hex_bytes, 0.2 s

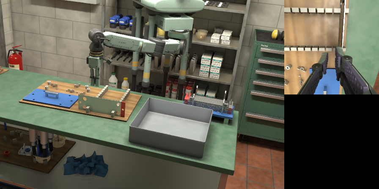R -193 698 1639, 0 100 -1, -23 0 -97, 15. Base. Camera 870, 3 42 91, 100 -7 0

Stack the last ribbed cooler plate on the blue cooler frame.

800800800800800800DFF9F88C37F6
